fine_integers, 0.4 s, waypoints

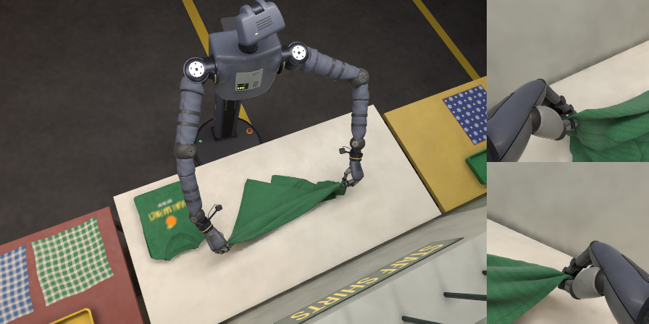R 764 -241 87, 40 42 -81, 85 15 50, 0, tips 16 38 125, 21 50 126, 7 48 126, -13 47 121, -28 49 109. L 619 422 132, 27 -32 -91, -96 -8 -26, 0, tips 15 -35 125, 22 -50 126, 2 -49 126, -13 -47 122, -27 -49 109. Base. Camera 865 -364 1584, -31 19 -93, 27 96 11
76361,-24084,8671,17690,23304,9313,0,1648,3756,12546,2134,5016,12561,661,4840,12624,-1257,4685,12147,-2751,4884,10944,61868,42154,13167,21860,-20976,6604,0,1516,-3533,12493,2180,-5029,12568,166,-4924,12589,-1276,-4708,12176,-2748,-4870,10939,0,0,0

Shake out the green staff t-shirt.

76444,-24078,8594,17791,23275,9272,8,1959,7521,10595,1860,2834,11549,476,3667,11957,-1257,4754,12147,-2747,4960,10935,61868,42154,12967,21858,-20973,6600,0,1926,-7253,10612,1824,-2837,11470,481,-3721,11950,-1273,-4692,12169,-2754,-4865,10939,1,-3,0
